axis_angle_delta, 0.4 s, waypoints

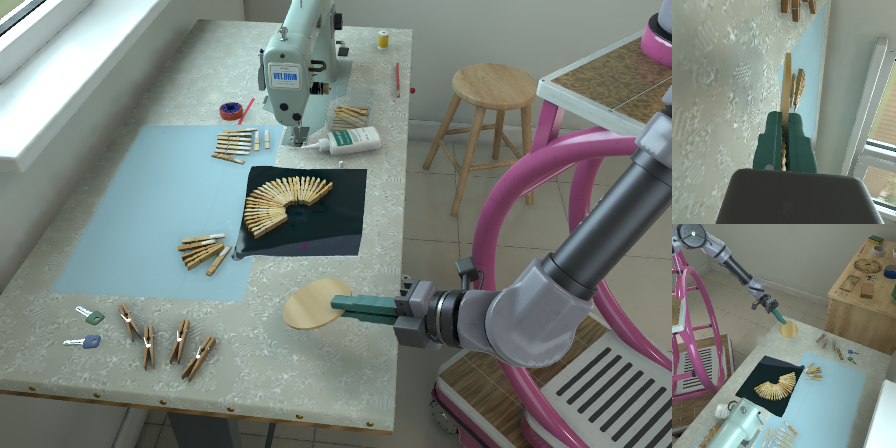R 268 628 75, 85 38 -36, 33 15 93, 3. Camera -143 963 687, 59 -47 -66, -62 -78 0

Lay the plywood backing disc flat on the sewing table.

position: 14.8 1.0 0.3; rotation: -0.08 0.18 -0.98 9.4; gripper: 0.0
